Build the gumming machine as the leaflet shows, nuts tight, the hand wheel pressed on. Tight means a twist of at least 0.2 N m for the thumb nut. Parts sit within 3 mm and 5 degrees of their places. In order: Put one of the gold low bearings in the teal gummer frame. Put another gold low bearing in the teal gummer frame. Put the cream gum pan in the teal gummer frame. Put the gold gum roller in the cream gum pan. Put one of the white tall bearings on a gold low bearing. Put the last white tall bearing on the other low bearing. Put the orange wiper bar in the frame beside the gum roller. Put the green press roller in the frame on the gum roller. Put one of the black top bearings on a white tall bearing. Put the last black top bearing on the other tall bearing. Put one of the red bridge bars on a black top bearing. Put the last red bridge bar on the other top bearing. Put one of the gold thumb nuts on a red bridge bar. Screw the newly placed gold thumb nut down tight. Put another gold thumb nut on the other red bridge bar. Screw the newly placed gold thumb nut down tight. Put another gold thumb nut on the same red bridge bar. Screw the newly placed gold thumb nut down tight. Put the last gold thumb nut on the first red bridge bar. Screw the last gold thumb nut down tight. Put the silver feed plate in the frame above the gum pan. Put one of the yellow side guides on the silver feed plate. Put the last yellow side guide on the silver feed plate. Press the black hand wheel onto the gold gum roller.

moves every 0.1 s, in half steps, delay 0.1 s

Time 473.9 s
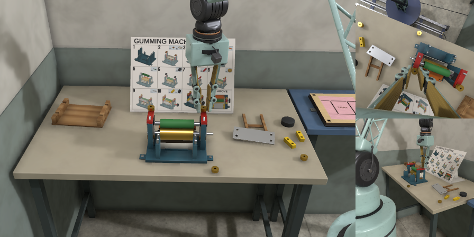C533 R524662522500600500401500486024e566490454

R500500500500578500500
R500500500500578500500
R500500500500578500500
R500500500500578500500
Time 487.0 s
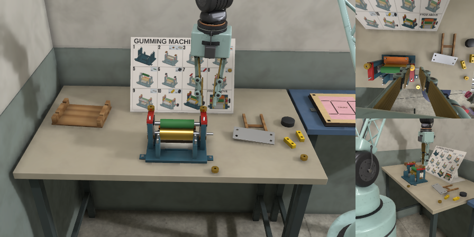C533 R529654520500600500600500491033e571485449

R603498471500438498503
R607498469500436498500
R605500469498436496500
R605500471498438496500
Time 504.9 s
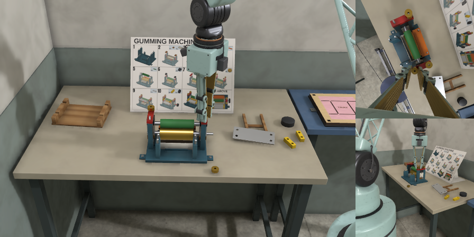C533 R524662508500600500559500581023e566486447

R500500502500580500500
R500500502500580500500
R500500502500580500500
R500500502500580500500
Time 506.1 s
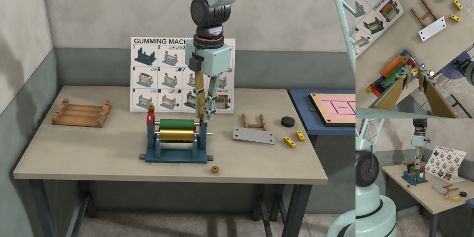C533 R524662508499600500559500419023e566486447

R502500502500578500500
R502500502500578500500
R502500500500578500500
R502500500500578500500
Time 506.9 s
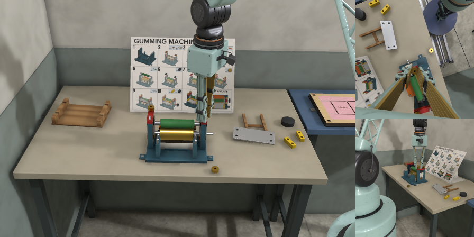C533 R524662509499600500445500416023e566486446

R502500500500484500509
R502500500500436500500
R500498498500422500500
R500500500500422500500
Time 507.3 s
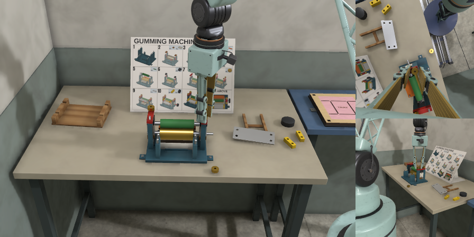C533 R524662509499600500460500408032e566486447

R500500500500422500500
R500500502500422500500
R500500500500422500500
R500500500500422500500
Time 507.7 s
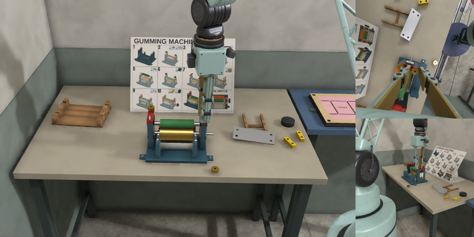C533 R524662509499600500520500402032e566486447

R500500500500422500500
R500500500500420500500
R500500500500420500500
R500500500500420500500
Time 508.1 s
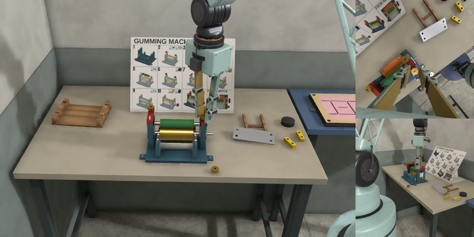C533 R524662509500600500573500432032e566486447

R500500500500420500500
R500500500500420500500
R500500500500420500500
R500500500500420500500
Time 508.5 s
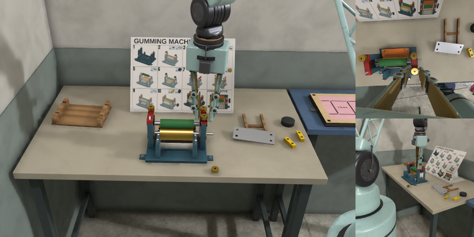C533 R524662509500600499599500487032e566486447

R500500500500420500500
R500500500500420500500
R500500500500420500500
R500500500500420500500
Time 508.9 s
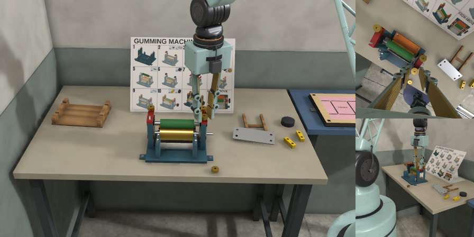C533 R524662509500600499588500548032e566486447

R500500500500420500500
R500500500500420500500
R500500500500420500500
R500500500500420500500
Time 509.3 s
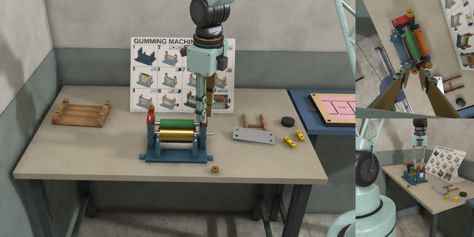C533 R524662509500600500543500590032e566486447

R500500500500420500500
R500500500500422500500
R500500500500424500500
R500500500500422500500
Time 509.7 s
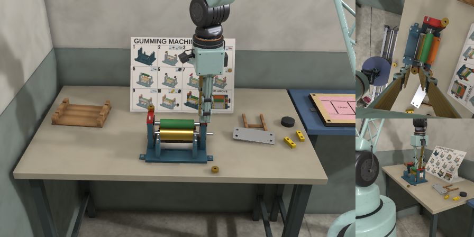C533 R524662509501600500483500599032e566486447

R500500500500422500500
R500500500500424500500
R500500500500424502500
R500500500500422502500
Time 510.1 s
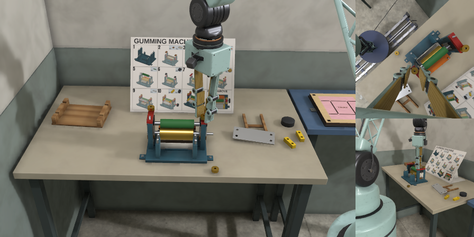C533 R524662509500600500430500572032e566486447

R500500500500422500500
R500500500500422500500
R500500500500424500500
R500500500500424500500
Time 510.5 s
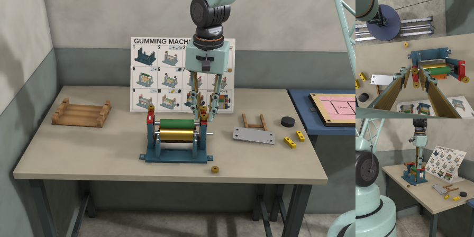C533 R524662509500600500402500519032e566486447

R500500500500422500500
R500500500500424500500
R500500500500450500500
R500500500500482500500
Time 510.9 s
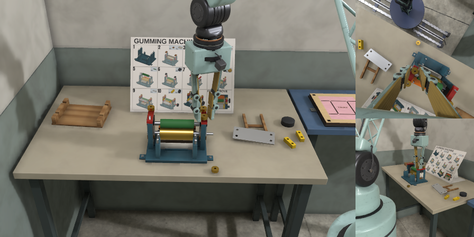C533 R524662509500600500407500463032e566486447

hold
hold
R500500500500534500481
R500500500500568500500
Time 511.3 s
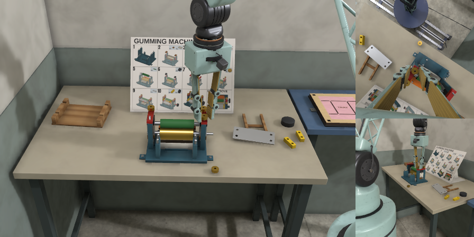C533 R524662509500600500407500463032e566486447

R500500500500578500500
R500500500500578500500
R500500500500578500500
R500500500500578500500
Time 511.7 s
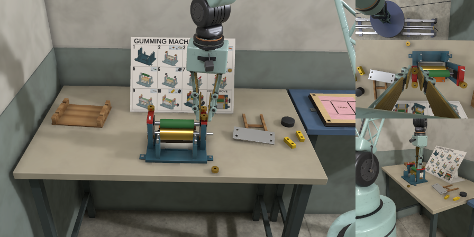C533 R524662509500600500403500522023e566486447

R500500500500576500500
R500500500500576500500
R500500500500578500500
R500500500500578500500
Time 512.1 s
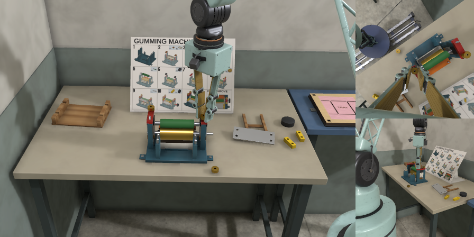C533 R524662509500600500432500574023e566486447

R500500500500578500500
R500500500500578500500
R500500500500576500500
R500500500500576500500
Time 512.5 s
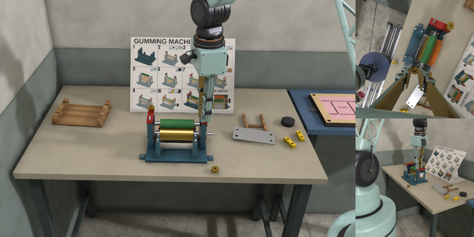C533 R524662509500600500486500599023e566486447

R500500500500580500500
R500500500500580500500
R500500502500580500500
R500500502500580500500
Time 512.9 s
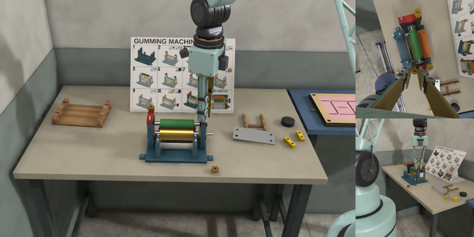C533 R524662508500600500546500589023e566486447

R500500502500580500500
R500500502500580500500
R500500502500580500500
R500500502500580500500
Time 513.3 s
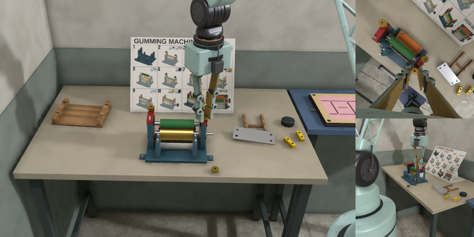C533 R524662508500600500589500545023e566486447

R500500502500580500500
R500500502500580500500
R500500502500582500500
R500500502500580500500
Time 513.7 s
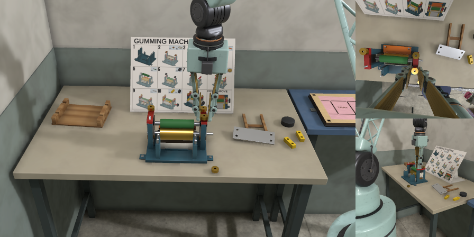C533 R524662508500600500599500484023e566486447

R502500502500580500500
R502500502500580500500
R502500502500580500500
R502500502500580500500
